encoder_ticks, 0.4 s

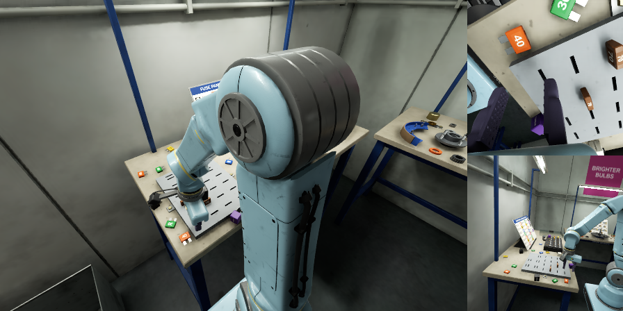R joints 24 2 23 138 -7 44 86, 361 3 65, 5 6 -100, 98 -21 4, 43. Torso joints 425. Base. Head -38 38. Camera 8 131 562, 61 -49 -62, -62 -78 0
2323,2071,2310,3613,1969,2546,3024,43,425,0,0,2048,1611,2485

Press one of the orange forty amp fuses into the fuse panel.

2302,2130,2429,3610,1847,2532,3174,43,425,0,0,2048,1612,2485
